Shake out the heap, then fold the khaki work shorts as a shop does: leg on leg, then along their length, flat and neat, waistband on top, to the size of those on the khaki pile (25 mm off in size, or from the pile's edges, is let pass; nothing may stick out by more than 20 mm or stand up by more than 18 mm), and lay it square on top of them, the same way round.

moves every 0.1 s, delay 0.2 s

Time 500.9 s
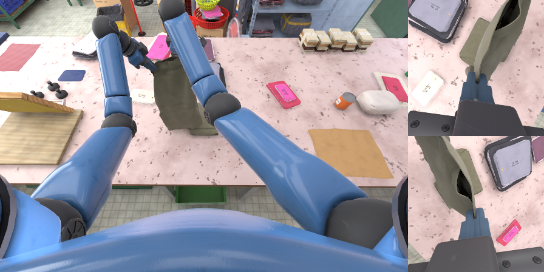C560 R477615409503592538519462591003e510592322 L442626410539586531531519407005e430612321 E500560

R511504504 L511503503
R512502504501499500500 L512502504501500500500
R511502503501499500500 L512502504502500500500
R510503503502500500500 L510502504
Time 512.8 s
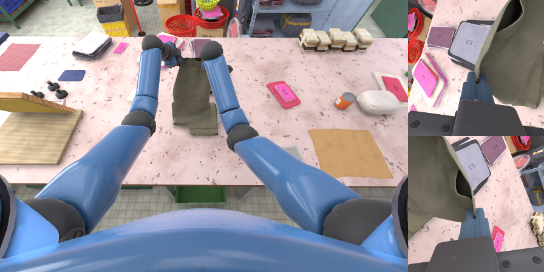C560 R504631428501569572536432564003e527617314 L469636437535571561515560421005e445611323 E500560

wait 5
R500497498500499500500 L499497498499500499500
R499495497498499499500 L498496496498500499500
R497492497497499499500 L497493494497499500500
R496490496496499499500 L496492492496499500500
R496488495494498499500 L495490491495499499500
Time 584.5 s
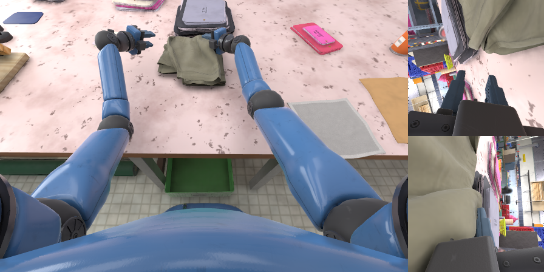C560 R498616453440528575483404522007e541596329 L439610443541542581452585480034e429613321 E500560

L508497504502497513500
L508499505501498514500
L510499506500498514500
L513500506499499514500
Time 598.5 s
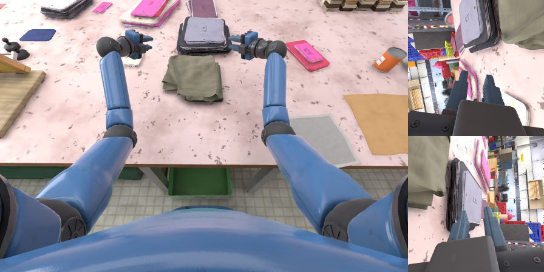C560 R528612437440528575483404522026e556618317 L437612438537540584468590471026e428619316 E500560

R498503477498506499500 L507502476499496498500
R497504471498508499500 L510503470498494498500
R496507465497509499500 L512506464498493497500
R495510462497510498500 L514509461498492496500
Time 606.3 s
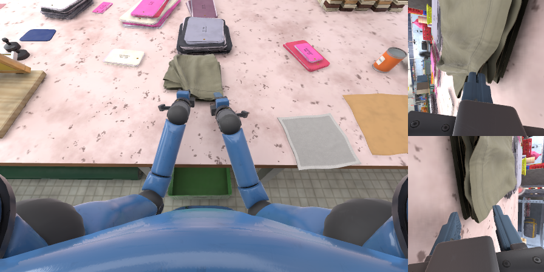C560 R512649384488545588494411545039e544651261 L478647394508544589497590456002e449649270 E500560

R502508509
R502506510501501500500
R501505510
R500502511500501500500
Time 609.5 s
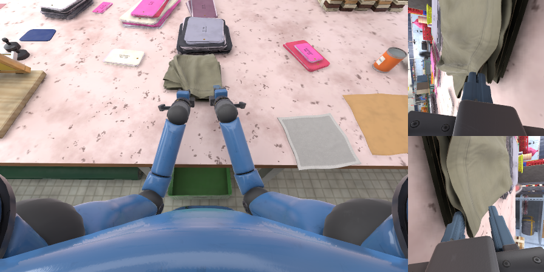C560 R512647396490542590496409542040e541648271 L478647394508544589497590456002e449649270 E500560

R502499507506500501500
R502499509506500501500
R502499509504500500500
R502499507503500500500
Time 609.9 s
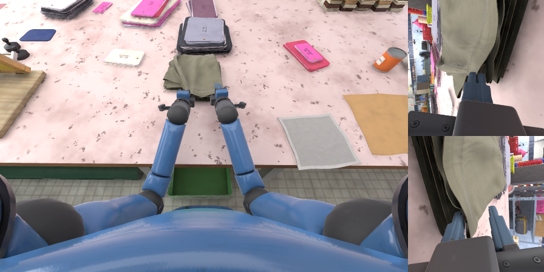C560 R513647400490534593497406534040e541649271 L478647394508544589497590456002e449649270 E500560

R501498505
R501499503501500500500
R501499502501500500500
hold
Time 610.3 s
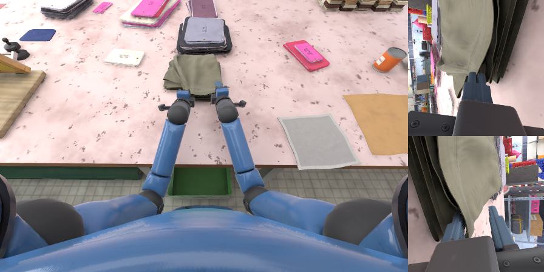C560 R514646402490531594497405531040e541648272 L478647394508544589497590456002e449649270 E500560

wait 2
R500501499500500500460
hold
R499502499
R499503499
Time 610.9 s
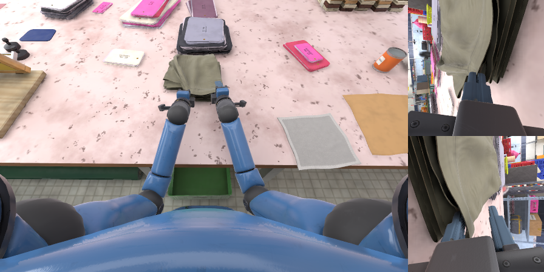C560 R514647402490531595497405531040e541648272 L478647394508544589497590456002e449649270 E500560

R499504499
R499504500
R499503500
R499502499
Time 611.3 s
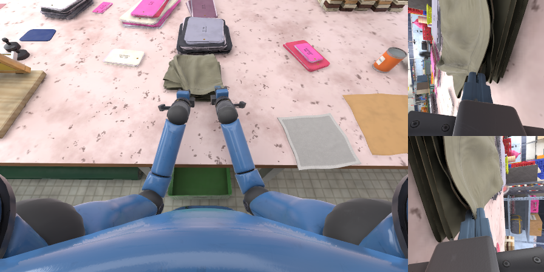C560 R513648402490531595497405531003e541648272 L478647394508544589497590456002e449649270 E500560

hold
R500500500
hold
hold
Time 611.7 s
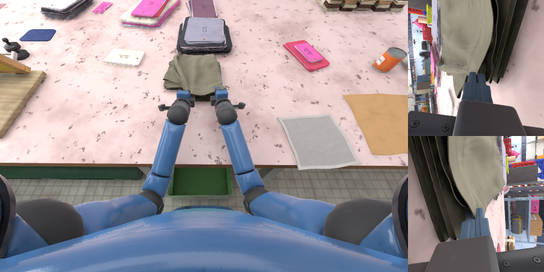C560 R513649402490531595497405531003e541648271 L478647394508544589497590456002e449649270 E500560

hold
R500500497 L500500498
R500500494 L500500496
R500500491 L500499495
R500500489499500500500 L500499493
R500500486 L500499492
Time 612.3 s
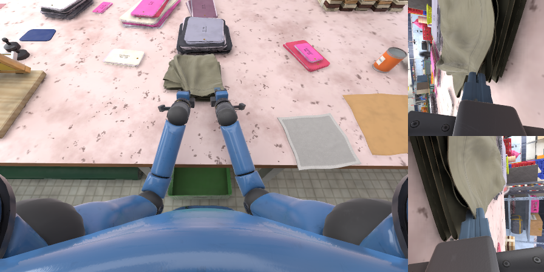C560 R513649399490531595497405531003e542649269 L478647392508544589497590456002e449649269 E500560

R500500484499500500500 L500499491
R500501483 L500498491
R500500484499500500500 L500498490
R500500486 L500499491
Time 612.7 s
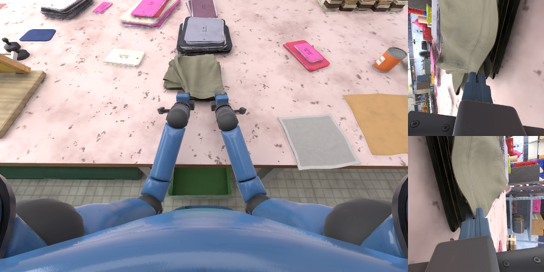C560 R513649393490533594497405532003e543650264 L478647389508544589497590456002e448650266 E500560

R500500488499500500500 L500499493
R500501490 L500499495
R500500493 L500500496
hold
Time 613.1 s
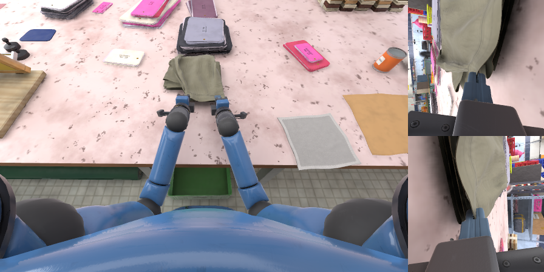C560 R513650387490534594497406534003e544651260 L477646386508544589497590456002e448651264 E500560

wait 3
R500500499
hold
hold
L500500500500500500510
L500500501
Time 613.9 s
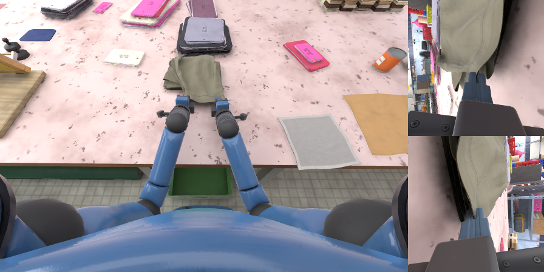C560 R513650387490534594497406534003e544651259 L477647385508544589497590456002e447651263 E500560

L500501502
hold
hold
L500500500
hold
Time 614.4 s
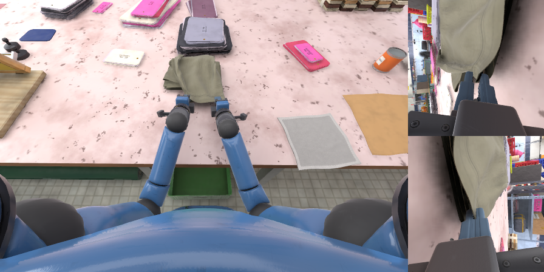C560 R513650387490534594497406534003e544651259 L477647386508544589497590456012e448651264 E500560

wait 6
L500500498500500500532
L500500495
L500499492
L499499491
L499501490
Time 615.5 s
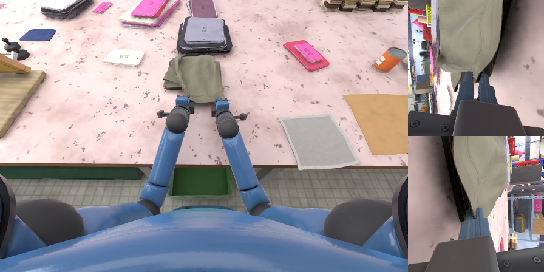C560 R513650387490534594497406534003e544651259 L477647384508545589497590456012e447651262 E500560

L500502489501501500500
L500503491501502500500
L500505492500502500500
L500505494
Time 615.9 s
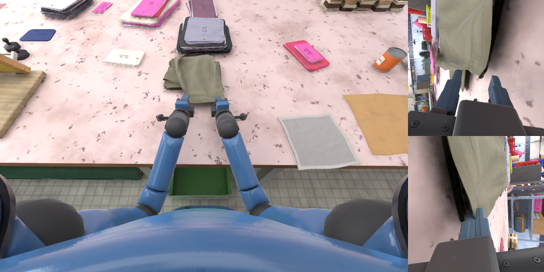C560 R513650387490534594497406534003e544651259 L477648380509544590496590456044e445652257 E500560

L500504497500501500500
hold
L500501499
hold
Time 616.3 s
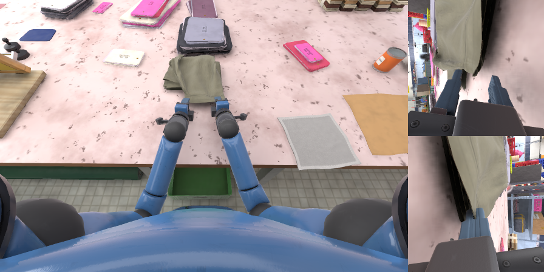C560 R513650387490534594497406534003e544651259 L477650378510544589495590456044e445652255 E500560

hold
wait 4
L500501502
L500502504
L501503506
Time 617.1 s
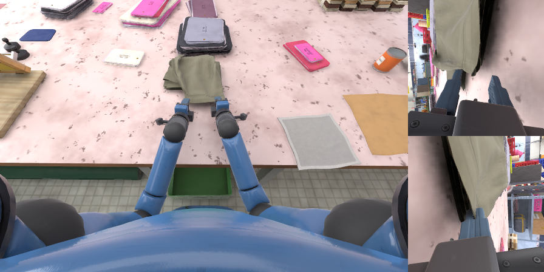C560 R513650387490534594497406534003e544651259 L477650378510544589495590456044e445652256 E500560

L501505509
L501505511
L501504512
L501502513
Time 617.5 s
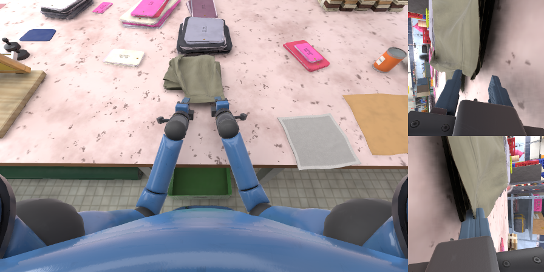C560 R513650387490534594497406534003e544651259 L478652382510544589495590456044e446652258 E500560

L501500513
L501499513
L501499513
L500499513
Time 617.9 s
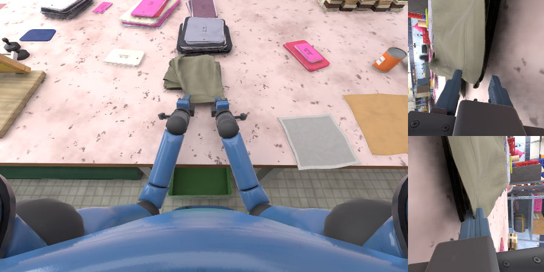C560 R513650387490534594497406534003e544651259 L478653388510544589495590456044e447651263 E500560

L500499511
L500499508
L500500505
hold
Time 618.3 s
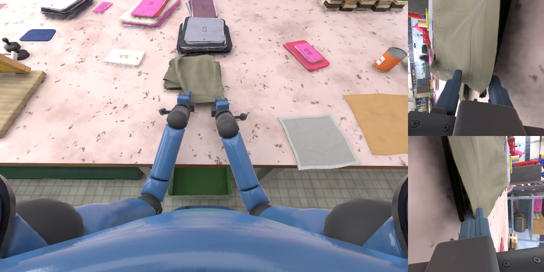C560 R513650386490534594497406534003e544651259 L478653393510544589495590456044e448650268 E500560

hold
L500499500
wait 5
L500498500
L501497500
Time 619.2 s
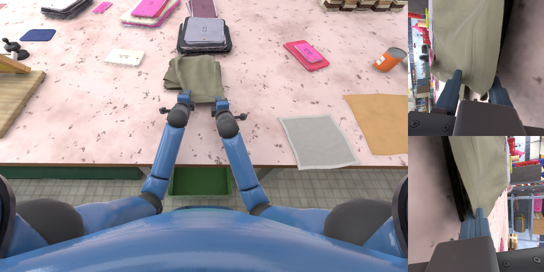C560 R513650387490534594497406534003e544651259 L478653394510544589495590456044e448650268 E500560

L501495501
L500494501
L500493501501500500500
L501492501502500500500
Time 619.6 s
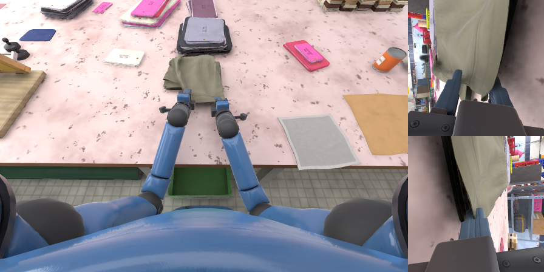C560 R513650387490534594497406534003e544651259 L478651394510544589495590456044e449650269 E500560

L501491500503500499500
L500492500504500499500
L500494500504500500500
L500496500
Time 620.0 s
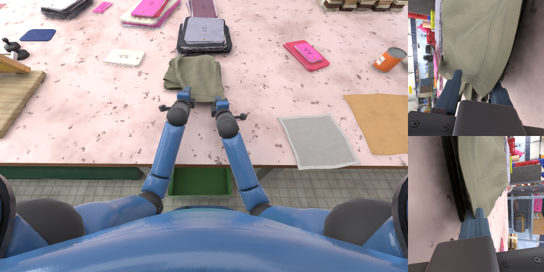C560 R513650387490534594497406534003e544651259 L479647394511540591496592460044e449650269 E500560

L501498500501500500500
hold
hold
hold
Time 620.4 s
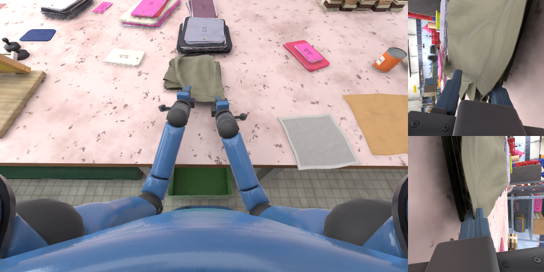C560 R513650387490534594497406534003e544651259 L479646394511538592496593462044e449650268 E500560

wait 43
L500500500500500500460
L500501499500500500460
L500503499500500500460
L500504499
L500503499
L500503499500500500470
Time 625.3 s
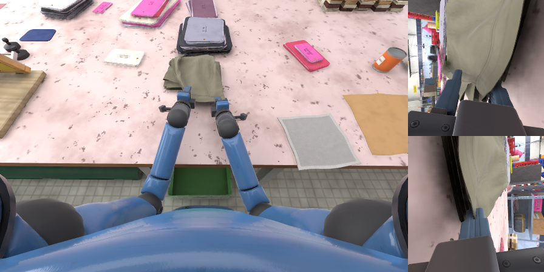C560 R513650387490534594497406534003e544651259 L479648394511538592496593462030e448650268 E500560

L500503499
L500502500
L500501500
hold
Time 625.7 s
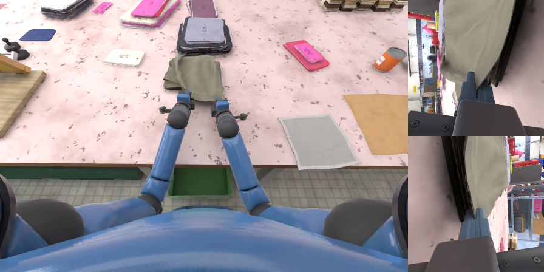C560 R513650387490534594497406534003e544651259 L479649394511538592496593462007e448650267 E500560

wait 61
R501494501498500500500 L500495498499500499500
R501487503496500501500 L500489497498500499500
R501480506494501502500 L500482497496500499500
R501474509492501502500 L500477497494499498500
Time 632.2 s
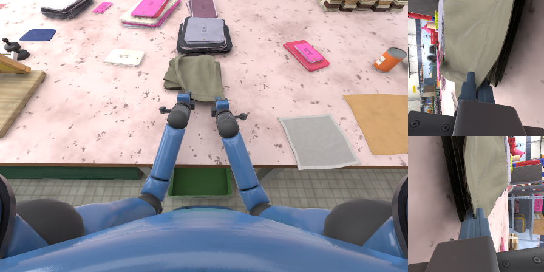C560 R513648387490536593497407535003e544651261 L479648393511539591497592461007e448650268 E500560

R501469511491500501500 L500471498492499498500
R502466512490500501500 L500467500491500498500
R502465514490500501500 L500466505491500499500
R502464516491500500500 L501466510491499499500
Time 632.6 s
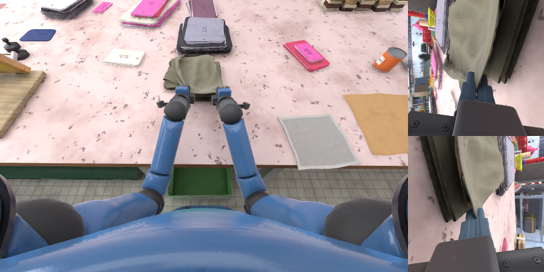C560 R514636391490546588499411546003e540647275 L479637392511547587499588452007e451647276 E500560

R502465516491500500500 L501465514491499500500
R502465517491500500500 L501465517491499500500
R502465517491499500500 L501465519491500500500
R501465517491499500500 L501465520492500500500
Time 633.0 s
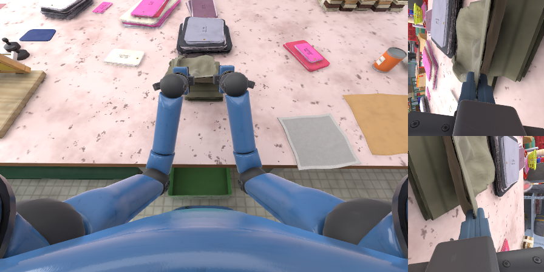C560 R515621398489558581500419558003e536637295 L479621397511559580500581441007e456637295 E500560

R502464517491500499500 L502464519492499500500
R502464516492500499500 L502463518492499500500
R501464516493499500500 L501464516493500500500
R501464516494499500500 L501464515494500499500
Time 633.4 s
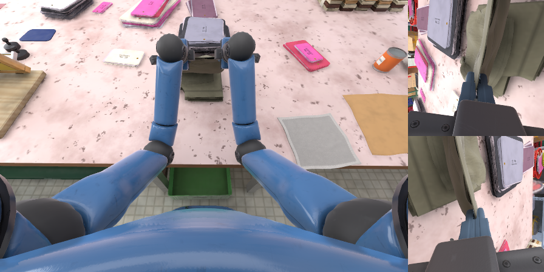C560 R515605406489569572499428569003e534621312 L480606406510569572501572431007e460621313 E500560

R502463516495500500500 L502464515494499499500
R502464516495500500500 L502463515495499500500
R502464516495499500500 L502463515495500500500
R502464515495499500500 L502464515495500500500
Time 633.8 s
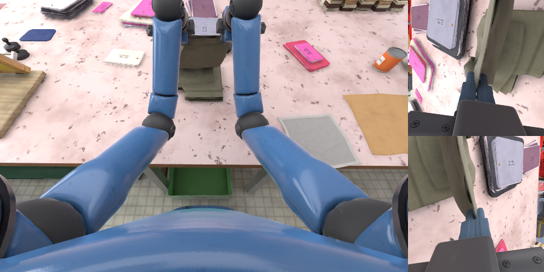C560 R516589413488575565499434575003e533603325 L481590414510575565502565424007e462603325 E500560

R502467514495500500500 L501467513496500500500
R502471512496500500500 L501471511496500500500
R501478509497500500500 L501478509497499500500
R500484506 L501484506
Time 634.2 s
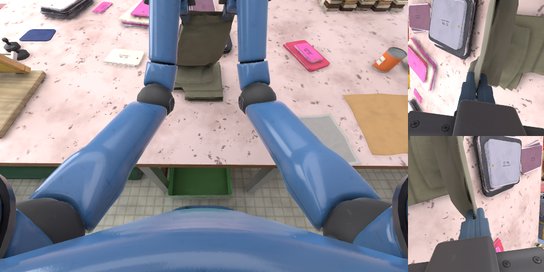C560 R517575420488580559498441580003e534584332 L482576420509580559502559419007e463584332 E500560

R500492503 L500492502500500500500
L500497500
hold
hold
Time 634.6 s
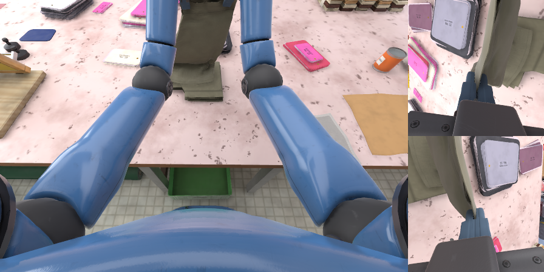C560 R517569423488581557498442582003e534578334 L482570422509581557502557418007e463579334 E500560

hold
R500499499
R500499499499500499500
R500499498 L500499498
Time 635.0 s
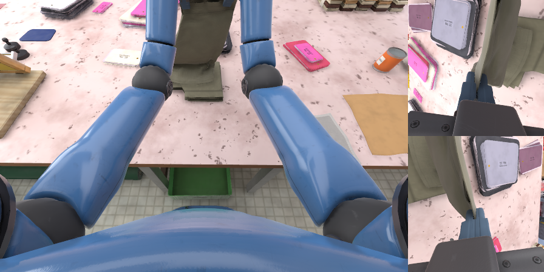C560 R517569423487581557498442581003e534578334 L482570422509581557502557418007e463579333 E500560

hold
R500499499
hold
hold
